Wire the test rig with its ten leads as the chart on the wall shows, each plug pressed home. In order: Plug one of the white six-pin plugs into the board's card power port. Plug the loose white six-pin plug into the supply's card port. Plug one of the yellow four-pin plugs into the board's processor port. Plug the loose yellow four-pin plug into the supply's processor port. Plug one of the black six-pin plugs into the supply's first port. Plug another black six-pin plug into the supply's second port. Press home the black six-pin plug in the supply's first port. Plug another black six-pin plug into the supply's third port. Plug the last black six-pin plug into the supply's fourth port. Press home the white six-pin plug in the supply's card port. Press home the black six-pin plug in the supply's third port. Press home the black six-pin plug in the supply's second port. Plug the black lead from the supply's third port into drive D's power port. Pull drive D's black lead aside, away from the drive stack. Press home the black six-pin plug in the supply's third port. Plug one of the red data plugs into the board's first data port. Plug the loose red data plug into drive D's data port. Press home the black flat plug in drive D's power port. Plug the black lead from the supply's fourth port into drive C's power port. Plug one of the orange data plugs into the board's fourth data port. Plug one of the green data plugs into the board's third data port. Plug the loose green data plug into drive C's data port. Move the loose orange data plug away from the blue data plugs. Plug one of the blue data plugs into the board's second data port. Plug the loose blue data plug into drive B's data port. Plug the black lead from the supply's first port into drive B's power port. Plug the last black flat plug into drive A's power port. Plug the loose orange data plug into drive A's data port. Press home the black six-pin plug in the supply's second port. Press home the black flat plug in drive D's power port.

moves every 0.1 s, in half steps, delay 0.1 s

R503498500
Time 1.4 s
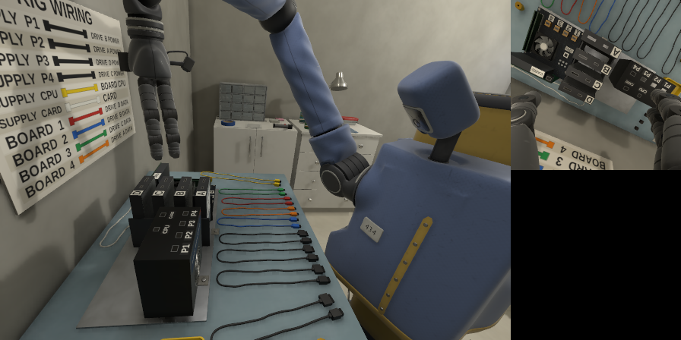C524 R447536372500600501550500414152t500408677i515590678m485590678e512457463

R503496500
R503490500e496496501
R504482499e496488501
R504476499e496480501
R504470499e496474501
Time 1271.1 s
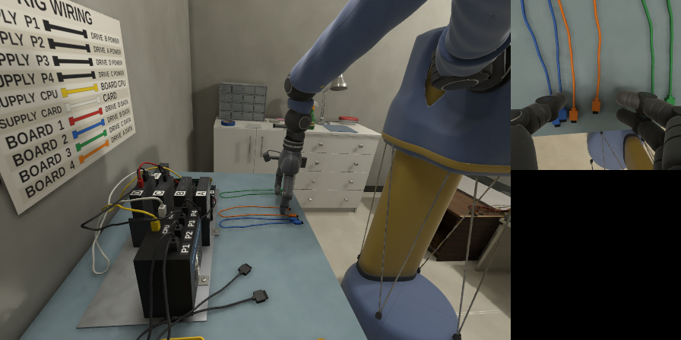C524 R526596418495600500505500600066t500447677i515533662m485539669e566442341

Rt500512485i500494499m500490497
Rt500512485i500496500m500494500
Rt500510491i500498500m500495500
R501498501t500508496
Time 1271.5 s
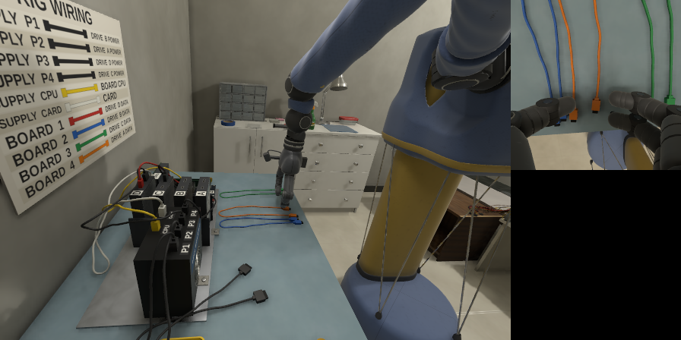C524 R526596418495600500505501600040t500463662i515525660m485527660e566442341

Rt500506499
Rt500505500
Rt500504500
R503500503t500504500i500499500m500499500
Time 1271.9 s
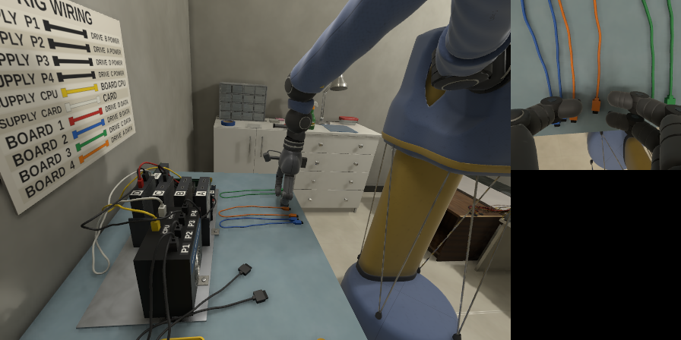C524 R526596418495600500505500600030t500472658i515524660m485524660e566442341

R507522504t500502499i500497499m500497499
R508542506501498499500t500501500i500499500m500499500
R507540504t500502499i500497499m500497499
R504524504t500500501i500501500m500500501
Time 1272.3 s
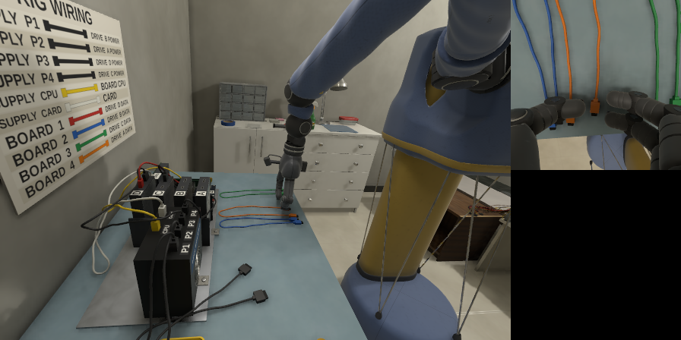C524 R527601418495600500505500600025t500475658i515523660m485523660e564446341

R503514503i500501500
R503510503e489510506
R503506503m500501500e491506506
hold
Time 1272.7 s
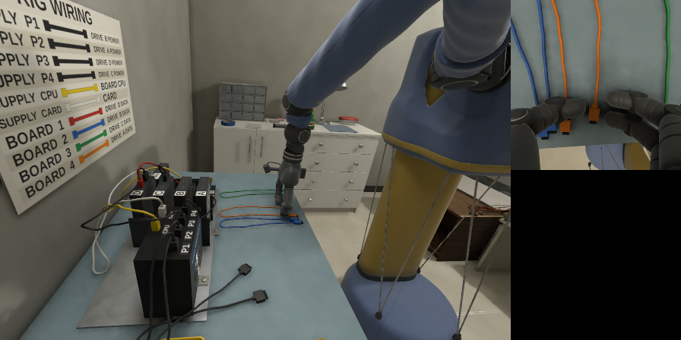C524 R528606419495600501504500600025t500475659i515523660m485522660e562449342

hold
hold
R501496501
R501494501
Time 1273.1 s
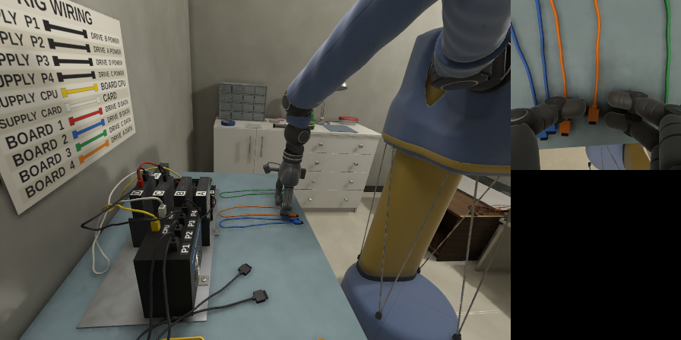C524 R528606419495600501504500600025t500475659i515523660m485522659e562449342

Rm500502501
hold
R503500503m500501500
R503502503m500499500
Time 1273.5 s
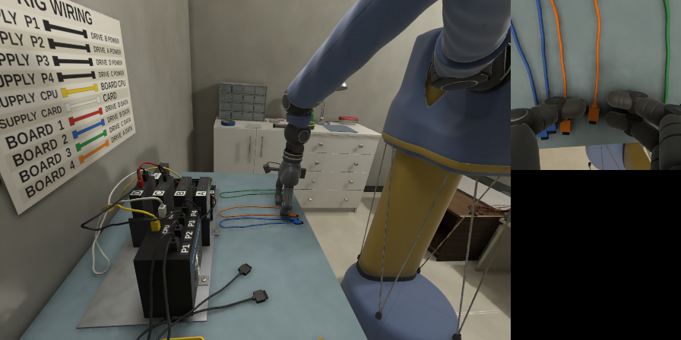C524 R528606419495600501504500600026t500475659i515523660m485523660e562449342

Rm500500501
Rm500500501
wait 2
R501502501
R501504501t500501500
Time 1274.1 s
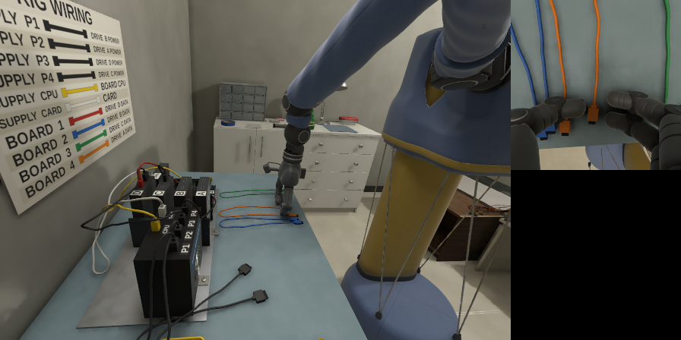C524 R528606419495600501504500600025t500475659i515523660m485523659e562449342

R501506501m500501502
hold
hold
R503506500t500505500i500495500m500496501
hold
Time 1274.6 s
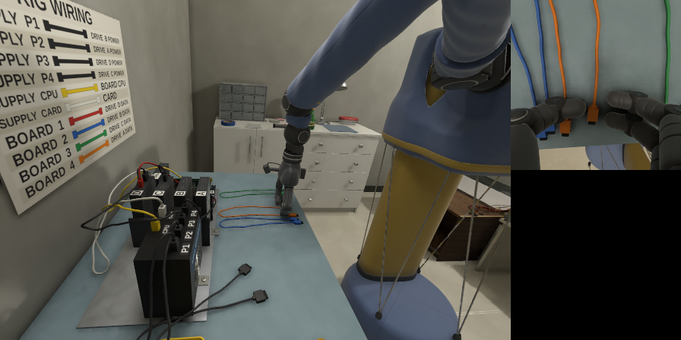C524 R528606419496600501504500600025t500476658i515523660m485523659e562449342

hold
Rt500503501i500496501m500497502
Ri500496501m500497502
Ri500495500m500497501
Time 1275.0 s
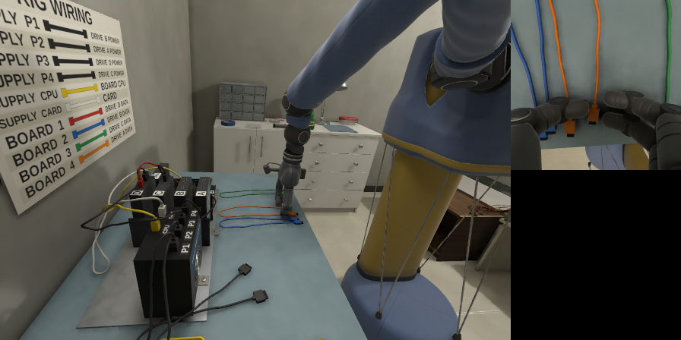C524 R528607419496600501504500600016t500480658i515518660m485519659e562449342

R501506501t500503500i500495500m500496501
Rt500503500i500495500m500496501
Rt500503500i500495500
Rt500499500i500495500m500502501
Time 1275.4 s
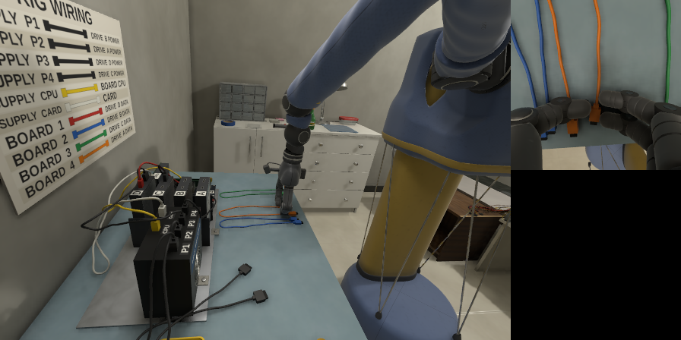C524 R528607419496600501504500600009t500483658i515512660m485515659e562449342

Rt500498501i500495500
Ri500495500
Ri500495500m500502502
Ri500495500
